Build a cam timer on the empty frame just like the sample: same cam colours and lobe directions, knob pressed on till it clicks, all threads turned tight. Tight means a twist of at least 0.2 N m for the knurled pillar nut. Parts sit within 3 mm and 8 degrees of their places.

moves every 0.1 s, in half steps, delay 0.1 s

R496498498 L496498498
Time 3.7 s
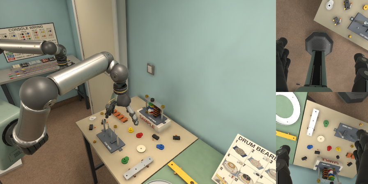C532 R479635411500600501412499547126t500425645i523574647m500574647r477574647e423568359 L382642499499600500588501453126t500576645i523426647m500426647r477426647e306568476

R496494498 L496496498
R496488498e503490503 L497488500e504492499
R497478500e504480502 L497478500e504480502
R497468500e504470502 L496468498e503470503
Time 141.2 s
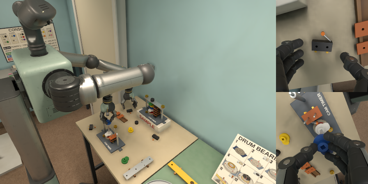C532 R448693473494600499402494479018t500482645i523512645m500518647r477512645e504589432 L480722548500600500406500466073t500546645i523456646m500455647r477455646e415615536

Rt500507497i500499500m500492498
R497498497t500509497i500498500m500491498r500499500
R494500497500500497500
R496502498m500490497
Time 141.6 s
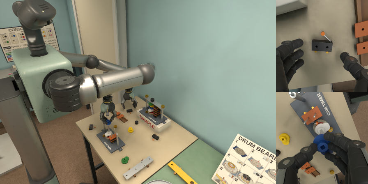C532 R448693473495600499402494479018t500483645i523512645m500519648r477511645e504589433 L480722548500600500406500466073t500546645i523456646m500455647r477455646e415615536

R497506497t500508497m500490497
R499510496t500507498m500491497
R500510497t500506498i500501500
R499510499t500505498r500501500
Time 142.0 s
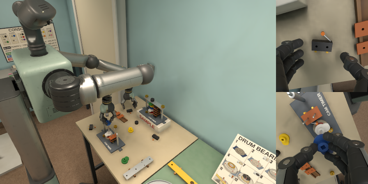C532 R448695472496600499402495479018t500483645i523511645m500519648r477511645e503590433 L480722548500600500406500466073t500546645i523456646m500455647r477455646e415615536

R497510497
R497510497i500501500
R499508499
R499508499t500506498
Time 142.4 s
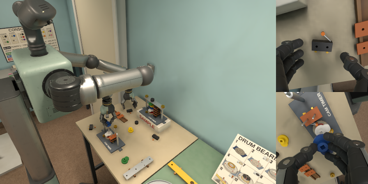C532 R448697472496600499402495479018t500482645i523512645m500518647r477512645e503592434 L480722548500600500406500466073t500546645i523456646m500455647r477455646e415615536

R499510499t500507497m500491497r500499500
R499510499i500499500
R500510497
R500506497t500508497
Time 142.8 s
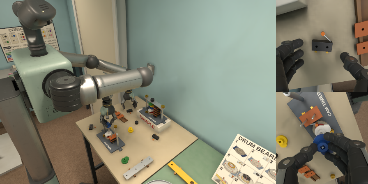C532 R448699473496600499402495479018t500483645i523512645m500518647r477511645e503593434 L480722548500600500406500466073t500546645i523456646m500455647r477455646e415615536

R500502497
hold
hold
hold
R497516497501500499500
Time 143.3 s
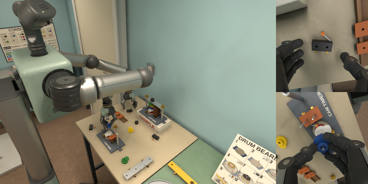C532 R448700473496600499402495479018t500483645i523511645m500518647r477511645e503594434 L480722548500600500406500466073t500546645i523456646m500455647r477455646e415615536

R497534497
R499544499
R499546499
R500540497
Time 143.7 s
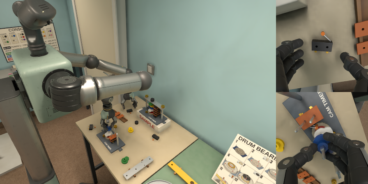C532 R448709473496600499402496479018t500483645i523511645m500518647r477511645e501600434 L480722548500600500406500466073t500546645i523456646m500455647r477455646e415615536

R497526497
R497512497
R499502499
hold
